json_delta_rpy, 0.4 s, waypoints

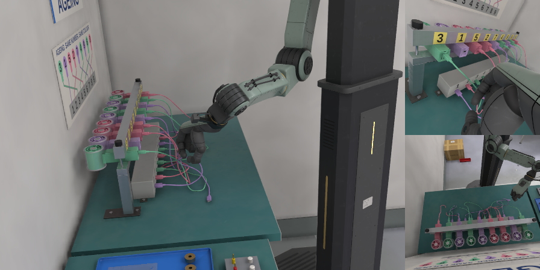R 65 524 148, 8 26 -96, 100 -3 8, 4, tips 23 40 129, 24 73 131, 8 52 89, -13 49 80. Base. Camera -986 1089 713, 80 -47 -38, -53 -84 -7

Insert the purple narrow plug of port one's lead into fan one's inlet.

{"arm": {"position": {"x": -34.7, "y": -36.3, "z": -64.2}, "rotation": {"roll": -0.3, "pitch": 2.5, "yaw": 27.5}, "thumb": {"thumb_x": 0.1, "thumb_y": 0.5, "thumb_z": 0.0}, "index": {"index_x": 0.0, "index_y": -0.1, "index_z": -0.1}, "middle": {"middle_x": 0.0, "middle_y": 0.3, "middle_z": 0.0}, "ring": {"ring_x": -0.2, "ring_y": -0.2, "ring_z": -0.3}}, "base": {"forward": -0.3, "left": 0.0, "turn_left": 0.0}}
